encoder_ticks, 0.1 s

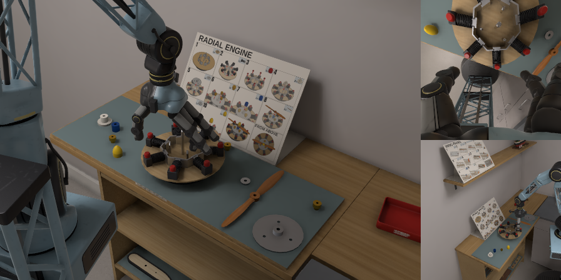R joints -33 12 -53 136 15 37 59, 461 -122 1069, 0 -1 -100, -1 -100 1, 131, tips 0 -79 176, 30 125 157, 0 76 178, -30 125 157. Torso joints 560. Base. Camera -526 -553 1844, 77 24 -59, 31 -95 1
1672,2184,1441,3594,2214,2474,2724,131,0,-79,176,30,125,157,0,76,178,-30,125,157,560,0,0,2048

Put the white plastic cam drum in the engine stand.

1626,2201,1459,3567,2214,2489,2786,116,0,-72,176,30,125,157,0,66,178,-30,125,157,560,0,0,2048
